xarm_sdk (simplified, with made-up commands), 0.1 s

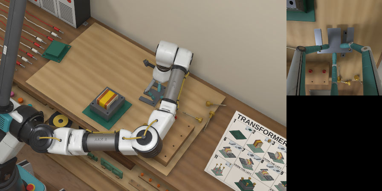R 636 -388 875, 2 2 -100, 90 -44 1, 31, tips 0 -25 198, 24 14 198, -11 7 196. Base. Camera -334 -905 2343, 51 31 -80, 59 -80 6
arm.set_servo_cartesian([635.9, -387.6, 874.7, 179.6, -1.2, 63.8])
arm.set_gripper_position(151)
arm.move_thumb(0.0, -24.6, 198.0)
arm.move_index(24.4, 13.9, 198.2)
arm.move_middle(-10.8, 7.4, 196.4)
base.move(0.0, 0.0, 0.0)

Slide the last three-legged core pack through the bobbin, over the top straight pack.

arm.set_servo_cartesian([571.3, -371.4, 888.4, 180.6, -2.1, 62.6])
arm.set_gripper_position(324)
arm.move_thumb(0.0, 28.2, 171.8)
arm.move_index(-37.7, -24.8, 157.9)
arm.move_middle(38.4, -23.3, 161.4)
base.move(0.1, 0.0, 0.0)
